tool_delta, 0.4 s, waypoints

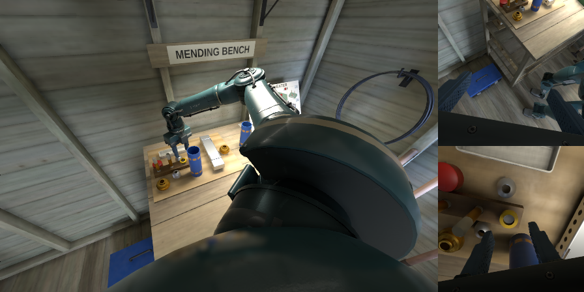R -175 474 501, 0 100 0, 64 0 77, 50. L -425 236 -102, 23 73 65, 93 2 -36, 110. Base. Head -57 41. Camera 580, 0 66 75, 100 0 0

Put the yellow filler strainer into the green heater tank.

R502497510501500500500 L501501501500500500500 B500500500
